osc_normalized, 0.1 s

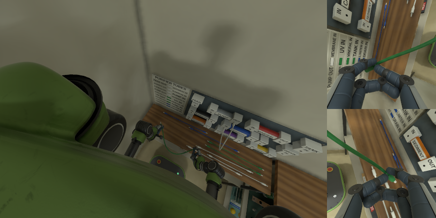R 320 -108 892, 61 45 -65, 79 -28 55, 0, tips 0 6 138, 12 19 147, -12 -20 98. L 319 186 992, 67 -18 -72, -74 -12 -66, 0, tips 0 -7 138, 12 -19 147, -12 19 98. Base. Camera 88 32 1795, 43 24 -87, 49 -87 0

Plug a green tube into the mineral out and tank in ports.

[0.001, 0.004, 0.000, 0.000, 0.000, 0.000, 1.00, 0.000, 0.000, 0.000, 0.000, 0.000, 0.000, 0.000, 0.000, 0.000, 0.001, 0.005, -0.001, 0.000, 0.000, 0.000, 1.00, 0.000, 0.000, 0.000, 0.000, 0.000, 0.000, 0.000, 0.000, 0.000, -0.002, -0.014, 0.000]
